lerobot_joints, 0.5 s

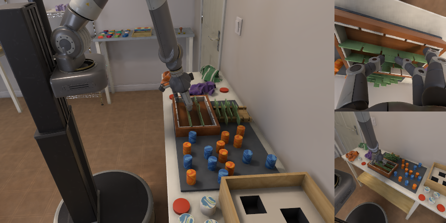R joints 16 35 9 132 44 -4 -140, 514 -52 908, 28 0 -96, 3 100 1, 25, tips 0 -26 175, 30 94 177, 0 22 177, -30 94 177. Torso joints 865. Camera 198 -930 1453, 20 82 -53, 97 -26 -4
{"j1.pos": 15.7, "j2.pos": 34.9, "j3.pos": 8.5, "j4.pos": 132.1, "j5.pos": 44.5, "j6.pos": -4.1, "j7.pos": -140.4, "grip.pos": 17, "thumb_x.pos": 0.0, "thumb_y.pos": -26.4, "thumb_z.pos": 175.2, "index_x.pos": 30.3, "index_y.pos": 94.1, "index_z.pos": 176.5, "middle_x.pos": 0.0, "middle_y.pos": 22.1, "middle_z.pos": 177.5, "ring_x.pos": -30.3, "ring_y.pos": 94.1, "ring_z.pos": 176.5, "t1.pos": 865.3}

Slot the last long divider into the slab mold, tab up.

{"j1.pos": 15.8, "j2.pos": 34.9, "j3.pos": 8.6, "j4.pos": 132.1, "j5.pos": 44.4, "j6.pos": -4.1, "j7.pos": -140.4, "grip.pos": 19, "thumb_x.pos": 0.0, "thumb_y.pos": -28.4, "thumb_z.pos": 175.3, "index_x.pos": 30.3, "index_y.pos": 93.9, "index_z.pos": 176.6, "middle_x.pos": 0.0, "middle_y.pos": 24.7, "middle_z.pos": 177.8, "ring_x.pos": -30.3, "ring_y.pos": 93.9, "ring_z.pos": 176.6, "t1.pos": 865.3}
